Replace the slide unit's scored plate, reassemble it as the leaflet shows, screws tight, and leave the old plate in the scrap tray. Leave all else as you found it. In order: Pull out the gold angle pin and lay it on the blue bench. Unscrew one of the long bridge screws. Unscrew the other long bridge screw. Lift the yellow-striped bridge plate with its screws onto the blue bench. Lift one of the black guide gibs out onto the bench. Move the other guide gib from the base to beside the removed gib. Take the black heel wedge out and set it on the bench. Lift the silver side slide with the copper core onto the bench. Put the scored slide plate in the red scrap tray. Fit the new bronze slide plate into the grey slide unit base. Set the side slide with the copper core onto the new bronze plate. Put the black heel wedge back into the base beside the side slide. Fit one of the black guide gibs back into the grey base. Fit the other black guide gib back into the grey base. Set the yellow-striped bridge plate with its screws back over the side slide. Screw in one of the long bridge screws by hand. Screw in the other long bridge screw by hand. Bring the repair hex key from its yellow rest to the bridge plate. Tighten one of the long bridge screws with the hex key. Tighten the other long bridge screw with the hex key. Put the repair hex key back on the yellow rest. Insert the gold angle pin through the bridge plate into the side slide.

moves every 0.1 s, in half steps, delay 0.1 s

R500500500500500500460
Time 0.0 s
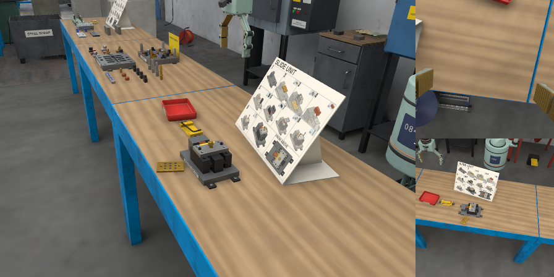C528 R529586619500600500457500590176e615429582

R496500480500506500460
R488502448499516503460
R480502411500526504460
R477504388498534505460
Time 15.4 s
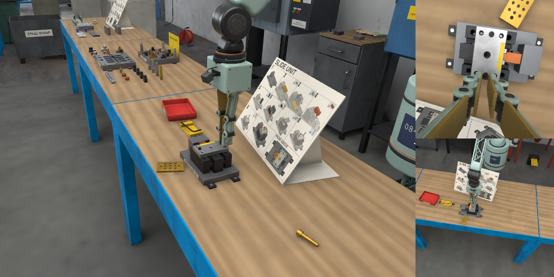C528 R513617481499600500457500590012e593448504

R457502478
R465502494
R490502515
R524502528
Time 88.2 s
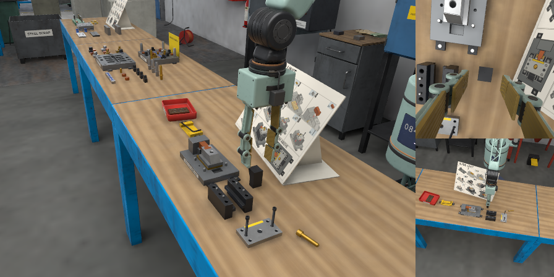C528 R534616454500600500590500543064e605442486

R499548503
R498554501
R501534502
R500514500
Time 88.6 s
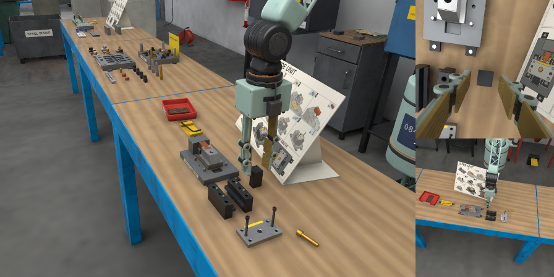C528 R534624454501600501590499543048e601448485

hold
hold
R502498499498500501460
R500500500500500500460
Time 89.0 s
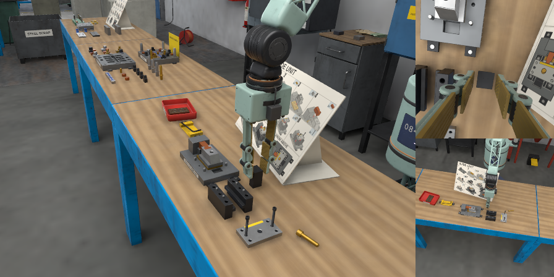C528 R534626454501600500590499543042e600449485

R500500500500500500460
hold
R500500500500500500468
hold
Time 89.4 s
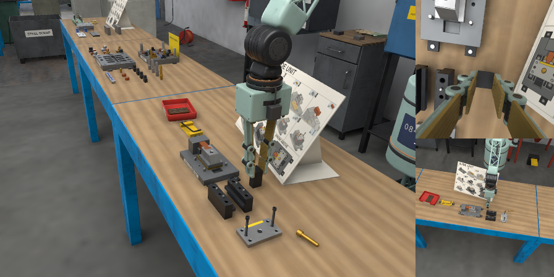C528 R534626454501600500590499543029e600449485

hold
hold
R500490500
R496478502
R471458513
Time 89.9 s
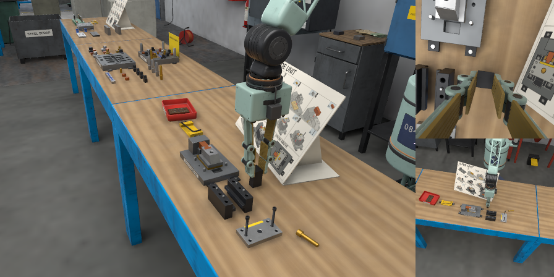C528 R534625454501600500590499543030e600448485

R442446526
R409444542
R392454548
R401480544499500503500
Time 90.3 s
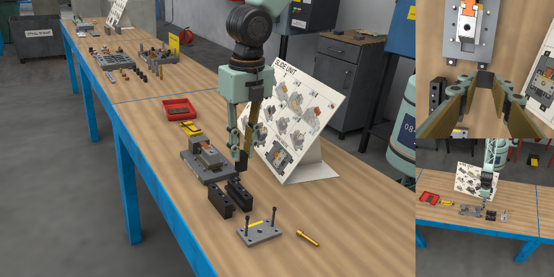C528 R520614460502600500590498543030e599447490

R425506533
R457526518
R485534506
R500530500
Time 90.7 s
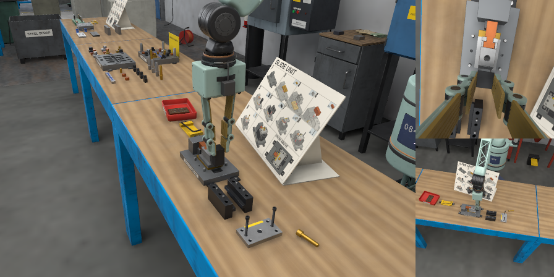C528 R507616466502600499590498543030e591455496

R504520498
R502508499
hold
hold
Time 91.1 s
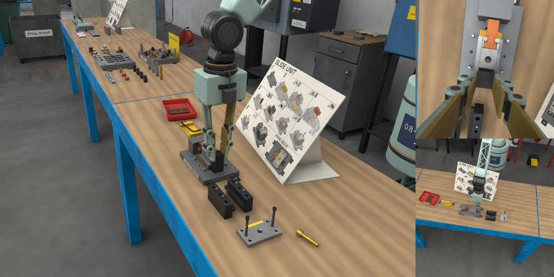C528 R507620466500600500590500543030e590456495

hold
R499502503
R498502505497502499500
R497502504
R499502503
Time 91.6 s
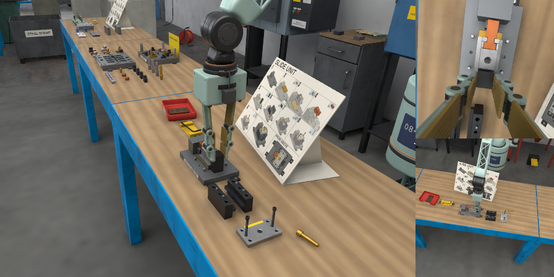C528 R507620466500600499590500543030e589457495

R500506500
R500512500
R500514500
R500514500
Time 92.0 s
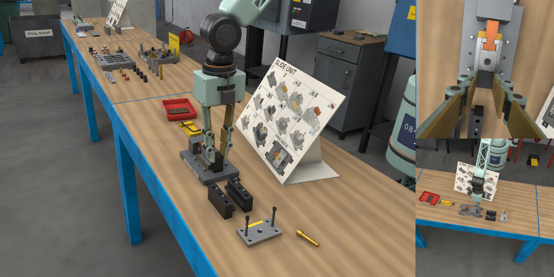C528 R507622466501600499591500542030e589458495

hold
R500504500
hold
hold
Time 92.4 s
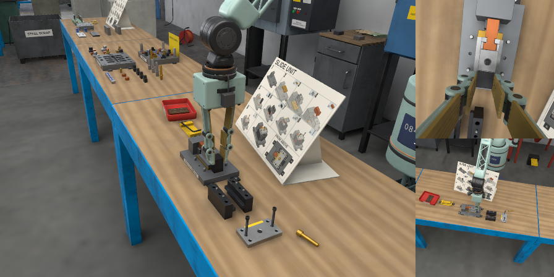C528 R507623466501600499591500542030e588458495

R500506500500500500512
hold
hold
hold
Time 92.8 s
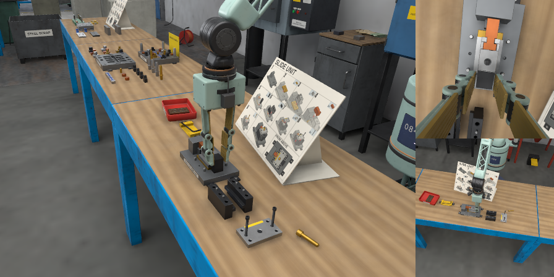C528 R507624466501600499591500542041e588459495

R500490500
R500476500
R505462493500486500540
R509458479500460500540
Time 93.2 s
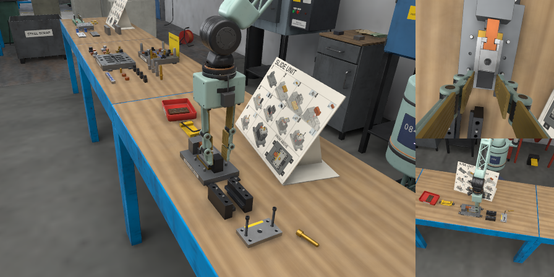C528 R507622466501600499591500542042e589458495

R521468462502436499540
R528484447502422499540
R534494437501414502540
R535500434500414500533
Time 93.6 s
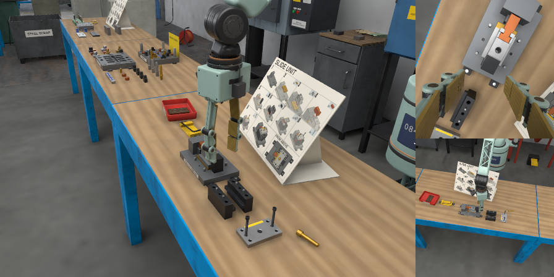C528 R511615459501600499566500575085e593453492

R536498436500414500500
R535500434500414500500
R534502437500414500500
R531506443499416498500
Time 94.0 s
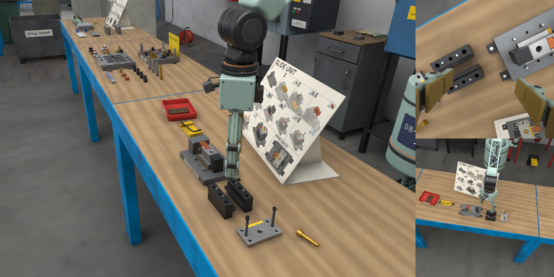C528 R518615446500600500508500600118e598452483

R522516457499432498500
R514524475497458499500
R506522490497482499500
hold
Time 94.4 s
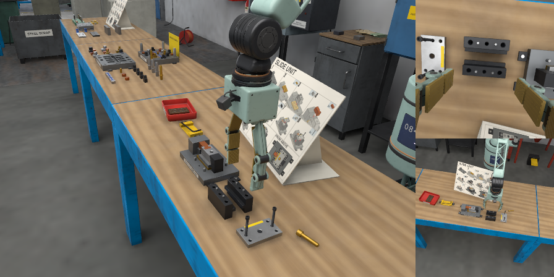C528 R523618436500600501459499591118e600454477

R498500501498500501500
hold
hold
R501522502500500500490
